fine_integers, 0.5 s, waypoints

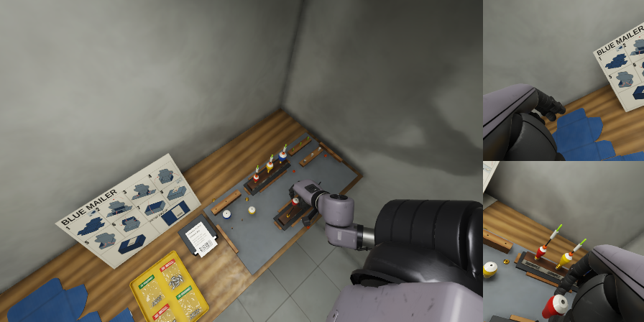R 197 -396 215, 2 -1 -100, 86 -50 3, 10, tips 15 29 124, 22 63 126, 5 44 66, -12 42 59, -27 39 54. L 450 340 395, 0 0 -100, -100 0 0, 96, tips 15 12 123, 26 -105 124, 5 -106 125, -16 -106 122, -40 -102 103. Base. Head -54 60. Camera 199 -54 987, 29 -40 -87, -81 -58 0
19716,-39637,21494,27056,15519,234,992,1466,2857,12441,2183,6255,12554,500,4443,6624,-1162,4187,5890,-2742,3887,5361,44979,33978,39532,22214,-22213,3,9600,1501,1200,12308,2592,-10545,12443,500,-10622,12529,-1612,-10634,12168,-3973,-10204,10318,0,0,0,-9479,10521

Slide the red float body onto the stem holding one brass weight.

19011,-38861,20821,26877,15396,373,0,1590,3571,12244,2185,5581,12366,500,4450,6625,-1141,4113,5950,-2721,3894,5354,44951,34000,39559,22217,-22218,-3,9600,1500,1194,12310,2592,-10540,12445,500,-10616,12531,-1612,-10633,12168,-3972,-10201,10319,12,18,-2,-9474,10519
